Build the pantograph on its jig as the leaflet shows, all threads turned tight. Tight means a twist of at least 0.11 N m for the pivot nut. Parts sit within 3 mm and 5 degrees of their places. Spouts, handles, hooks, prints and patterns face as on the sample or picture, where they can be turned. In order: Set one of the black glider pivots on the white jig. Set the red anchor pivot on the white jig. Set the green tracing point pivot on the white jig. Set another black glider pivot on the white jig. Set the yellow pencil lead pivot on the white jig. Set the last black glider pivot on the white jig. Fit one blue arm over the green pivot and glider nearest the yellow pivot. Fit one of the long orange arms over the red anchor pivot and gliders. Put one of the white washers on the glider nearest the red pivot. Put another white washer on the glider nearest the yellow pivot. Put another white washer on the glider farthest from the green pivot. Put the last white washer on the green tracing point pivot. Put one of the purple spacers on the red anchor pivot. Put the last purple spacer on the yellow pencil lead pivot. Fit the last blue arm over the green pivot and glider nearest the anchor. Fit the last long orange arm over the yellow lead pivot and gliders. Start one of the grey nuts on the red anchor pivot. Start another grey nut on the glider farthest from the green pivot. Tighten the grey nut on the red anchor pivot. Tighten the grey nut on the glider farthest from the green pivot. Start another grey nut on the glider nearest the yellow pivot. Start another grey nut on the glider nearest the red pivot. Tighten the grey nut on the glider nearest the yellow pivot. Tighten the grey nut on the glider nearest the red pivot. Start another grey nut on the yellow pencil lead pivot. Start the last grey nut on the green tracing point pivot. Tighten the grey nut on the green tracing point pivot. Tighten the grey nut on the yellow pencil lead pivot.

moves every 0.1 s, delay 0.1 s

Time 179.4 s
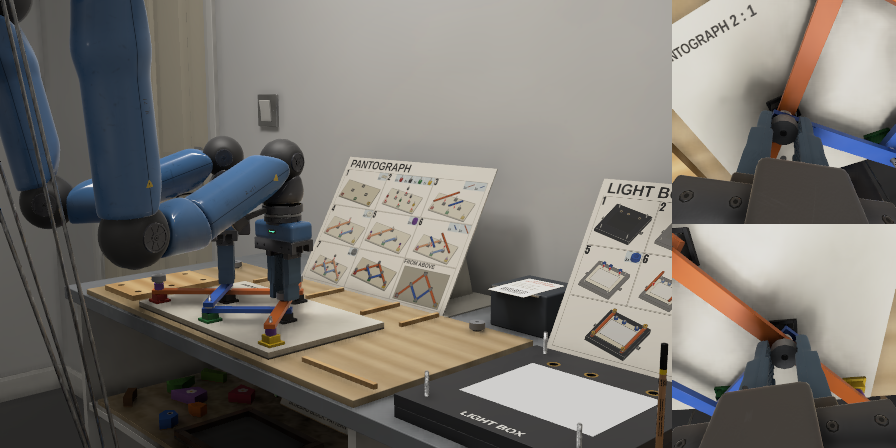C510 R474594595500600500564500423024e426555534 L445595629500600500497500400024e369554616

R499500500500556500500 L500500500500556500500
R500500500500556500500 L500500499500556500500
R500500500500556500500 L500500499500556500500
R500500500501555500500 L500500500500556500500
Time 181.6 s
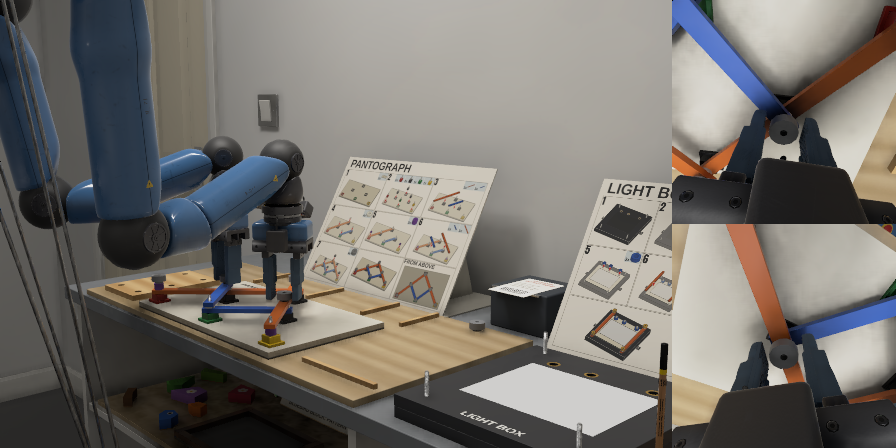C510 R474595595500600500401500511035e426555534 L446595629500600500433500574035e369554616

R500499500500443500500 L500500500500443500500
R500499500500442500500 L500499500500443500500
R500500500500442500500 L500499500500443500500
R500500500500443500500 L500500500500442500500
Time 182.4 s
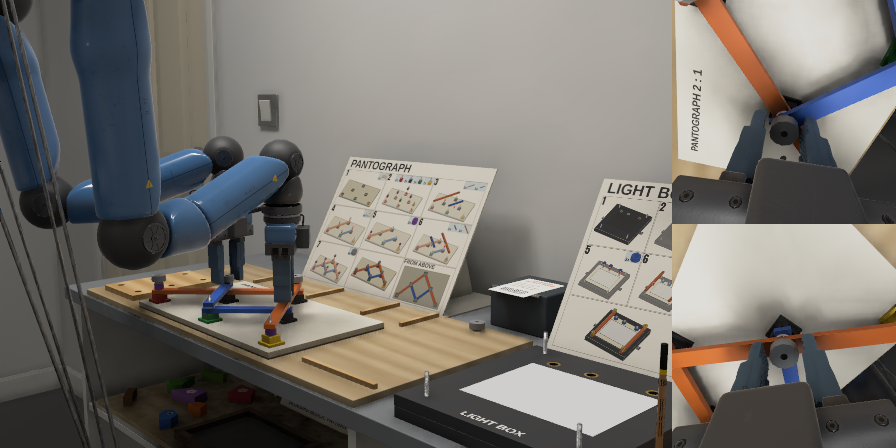C510 R474595594500600500505500400035e426555534 L446595629500600500438500422035e369554616

R500500500500442500500 L500500501500442500500
R500500500500443500500 L500500500500443500500
R500500500500443500500 L500499500500443500500
R500500500500442500500 L500499500500443500500
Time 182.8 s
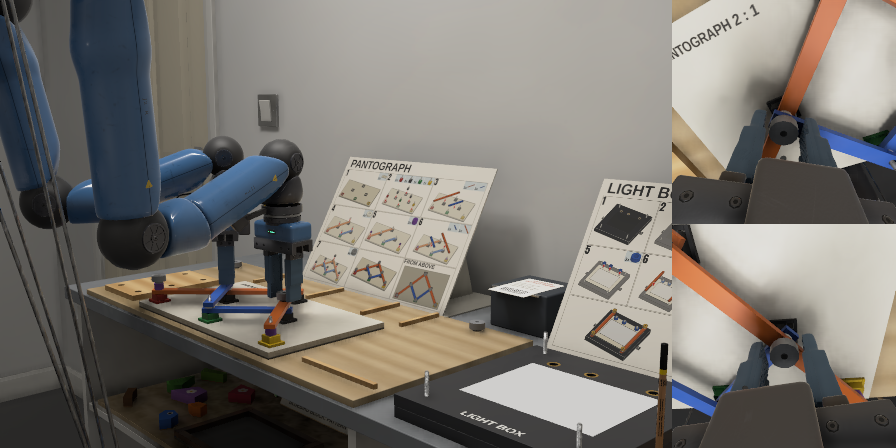C510 R474595594500600500573500431035e426555534 L445595629500600500510500400035e369554616

R500499500500443500500 L500500500500443499500
R500499500500447500465 L500500500500446499465
R499500500500466500500 L500500500500465500500
R499500500500486500500 L500499500500487500500
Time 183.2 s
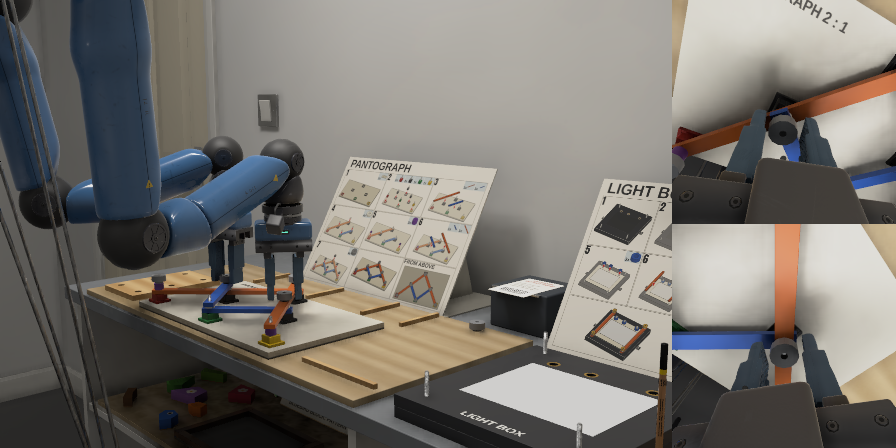C510 R474594595500600500598500519035e426555534 L446595629500600500587500450035e369554616

L500499499500497500500
hold
L500500500
hold
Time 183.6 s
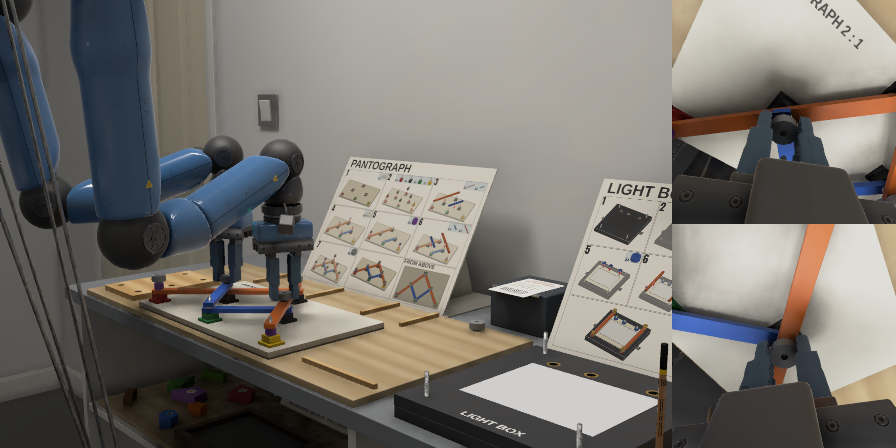C510 R474595595500600500595500532024e426555534 L446595629500600500592500461025e369554616

hold
hold
R500500500500522500500 L500500500500521500500
R500500500500544500500 L500500500500542500500
R500500500500551500500 L500500500500548500500
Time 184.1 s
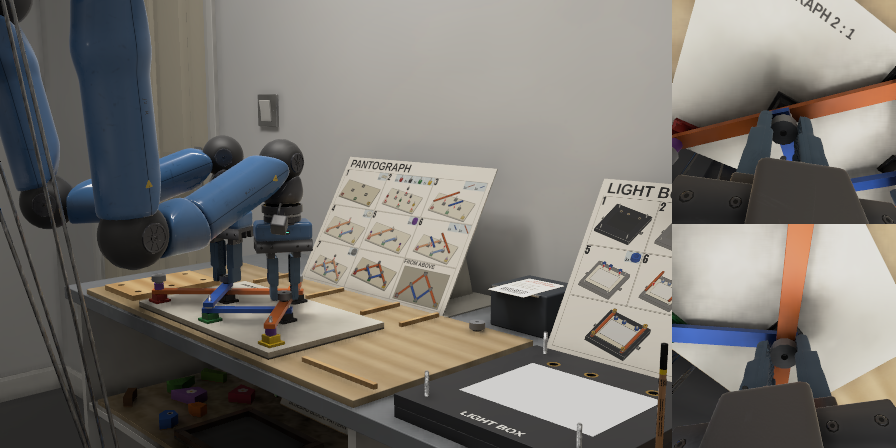C510 R474595595500600500600500509024e426555534 L446595629500600500581500442024e369554616

R500500500499552500500 L500500500500548500500
R500500500499552500500 L500500500500549500500
R500500499500552500500 L500500500500549500500
R500500499500552500500 L500500500500549500500
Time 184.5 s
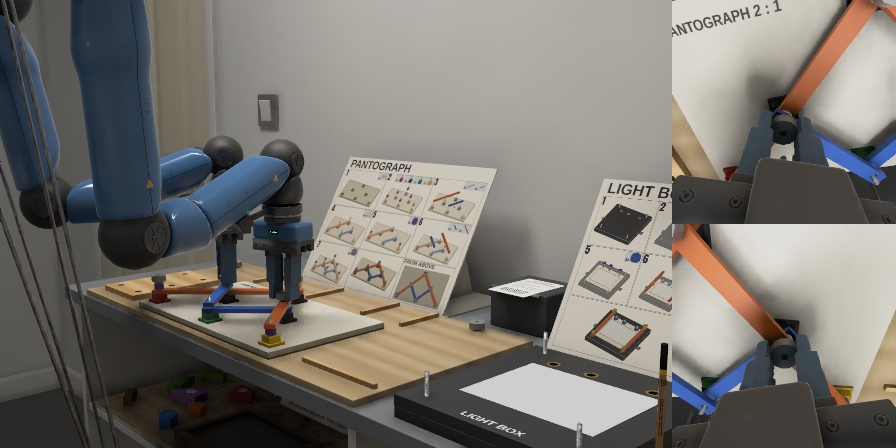C510 R474595595500600500577500436024e426555534 L446595629500600500521500402024e369554616

R500500499499552500500 L500500500500549500500
R500500500499553500500 L500500500501549500500
R500500500500553500500 L500500500501549500500
R499500500500552500500 L500500500500549500500
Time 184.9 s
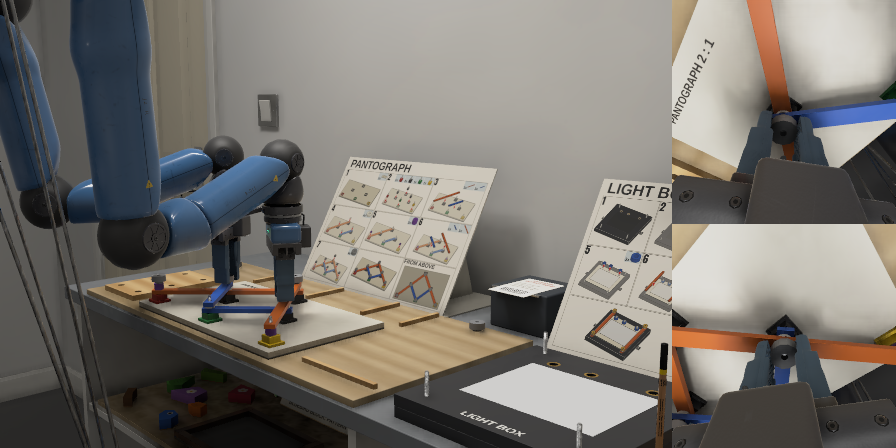C510 R474595595500600500508501400024e426555534 L446595629500600500450500414024e369554616

R499500500499552500500 L500500500500549499500
R500500500499552500500 L500500500500549499500
R500500500499552500500 L500501500500549499500
R500500500500553501500 L500501500500549499500
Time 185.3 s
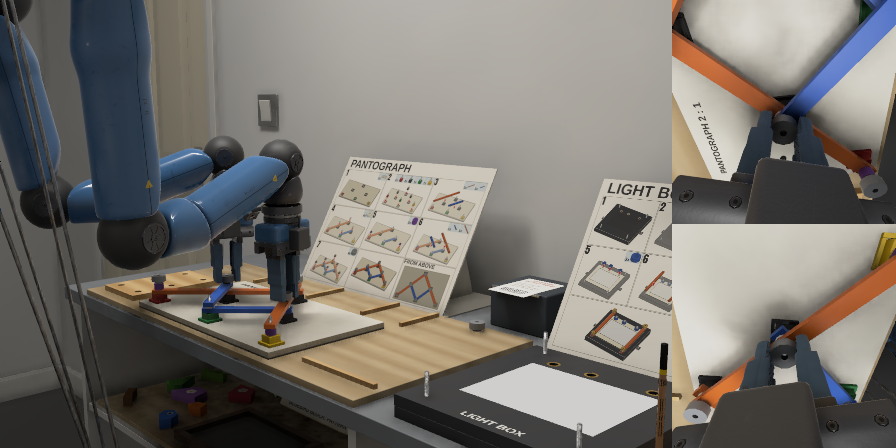C510 R474595595500600500435500424024e426555534 L445595629499600500405499470024e369554616

R500500500500550500500 L500501500500546499500
R500500500500531500500 L500501500500530499500
R500500500500512500500
hold
